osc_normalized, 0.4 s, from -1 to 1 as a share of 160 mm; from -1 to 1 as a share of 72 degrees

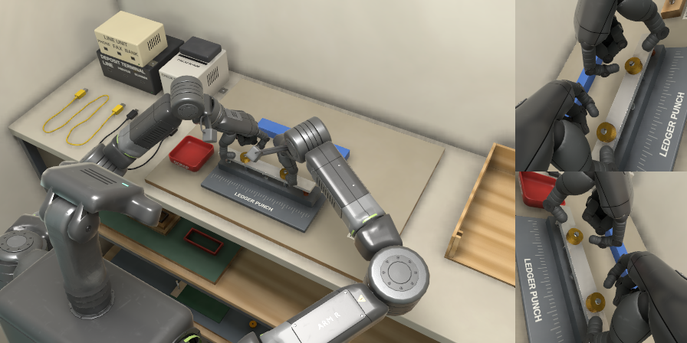R 561 -45 971, 0 0 -100, 68 73 0, 25, tips 17 19 108, 16 74 108, 6 44 66, -10 42 58, -22 41 53. L 560 66 970, 0 0 -100, -77 63 0, 26, tips 16 -18 108, 17 -74 108, 6 -44 67, -10 -41 58, -22 -41 52. Base. Camera -140 -474 1876, 55 40 -74, 54 -84 -6

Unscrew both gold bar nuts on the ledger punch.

[-0.097, -0.068, -0.013, 0.000, 0.000, -0.004, -0.03, 0.003, -0.060, 0.087, -0.002, 0.066, 0.090, 0.000, -0.001, 0.030, 0.001, -0.003, 0.018, -0.002, 0.000, 0.007, -0.078, 0.089, -0.011, 0.000, 0.000, 0.000, -0.02, 0.006, 0.055, 0.089, -0.004, -0.073, 0.092, 0.000, 0.001, 0.030, 0.001, -0.001, 0.019, -0.001, 0.003, 0.015, 0.000, 0.000, 0.000]
